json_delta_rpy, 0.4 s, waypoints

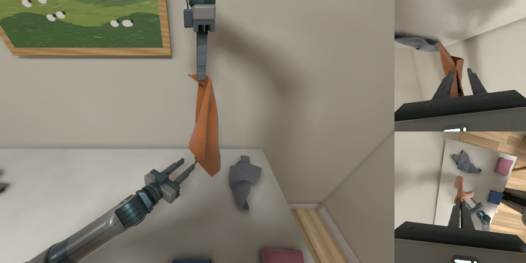R 619 -11 1354, 0 0 -100, -100 -7 0, 5. L 564 45 1002, 80 -57 -17, 58 82 0, 45. Base. Head 0 38. Camera 142 1 1512, 79 0 -62, 0 -100 0

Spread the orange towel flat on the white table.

{"right": {"position": {"x": -0.7, "y": -0.1, "z": 0.2}, "rotation": {"roll": 0.0, "pitch": -0.2, "yaw": 0.1}, "grip": 0.00}, "left": {"position": {"x": -0.1, "y": 0.0, "z": 0.0}, "rotation": {"roll": 0.2, "pitch": 0.2, "yaw": -0.2}}, "base": {"forward": -0.3, "left": -0.2, "turn_left": 0.0}}
